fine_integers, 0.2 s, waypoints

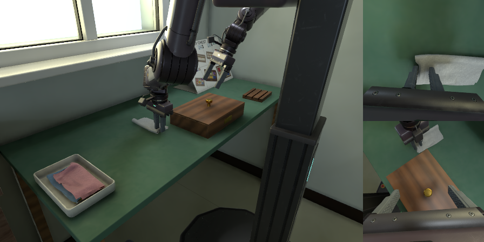R 275 -182 183, 27 38 -88, 82 -57 0, 110. L 393 20 13, 5 -1 -100, 99 -14 5, 24. Base. Camera -196 668 482, 53 -72 -45, -81 -59 0
27468,-18216,18310,-25304,-13149,-6278,11000,39332,2004,1315,23443,20373,449,2438,0,0,0

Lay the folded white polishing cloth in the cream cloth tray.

27439,-18153,18339,-25299,-13149,-6280,11000,39471,2011,1146,23494,20358,438,2047,-12,-4,1
